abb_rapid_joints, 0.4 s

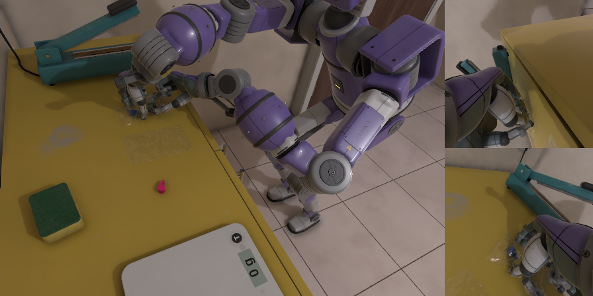R joints 140 -12 -102 26 -109 105 -74, 698 -49 15, 0 -1 -100, 27 -96 1, 47, tips 14 15 124, 23 76 125, 6 76 125, -10 40 65. L joints 96 25 -53 109 38 -53 -48, 648 -43 19, 89 -7 -45, 8 100 1, 22, tips 15 -21 124, 15 -72 125, 6 -44 74, -10 -40 66. Torso joints 185. Camera 781 569 488, -34 -61 -71, -90 43 7
T_ROB_R: MoveAbsJ [139.6,-11.7,-102.1,26.0,-109.3,104.8,-73.9], vmax, fine, tool0;
T_ROB_R: g_MoveTo 46.7;
T_ROB_R: Set_thumb [14.2,14.5,124.0];
T_ROB_R: Set_index [23.4,76.4,125.4];
T_ROB_R: Set_middle [5.9,76.0,124.9];
T_ROB_R: Set_ring [-9.6,40.1,65.3];
T_ROB_L: MoveAbsJ [96.3,25.4,-52.7,109.2,38.3,-53.3,-48.3], vmax, fine, tool0;
T_ROB_L: g_MoveTo 22.4;
T_ROB_L: Set_thumb [15.2,-20.5,123.8];
T_ROB_L: Set_index [15.2,-72.1,124.7];
T_ROB_L: Set_middle [6.0,-43.7,73.9];
T_ROB_L: Set_ring [-9.8,-40.4,66.3];
Set_torso [185.3];

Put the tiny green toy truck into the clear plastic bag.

T_ROB_R: MoveAbsJ [139.3,-11.8,-102.2,25.8,-109.4,104.6,-73.9], vmax, fine, tool0;
T_ROB_R: g_MoveTo 45.6;
T_ROB_R: Set_thumb [14.7,15.7,124.0];
T_ROB_R: Set_index [23.6,77.6,125.5];
T_ROB_R: Set_middle [6.0,76.3,125.0];
T_ROB_R: Set_ring [-9.6,40.1,65.4];
T_ROB_L: MoveAbsJ [95.7,26.5,-51.9,114.5,37.2,-56.8,-45.5], vmax, fine, tool0;
T_ROB_L: g_MoveTo 45.7;
T_ROB_L: Set_thumb [14.8,-5.0,124.1];
T_ROB_L: Set_index [13.7,-87.6,124.8];
T_ROB_L: Set_middle [6.1,-44.0,74.6];
T_ROB_L: Set_ring [-9.9,-40.2,65.6];
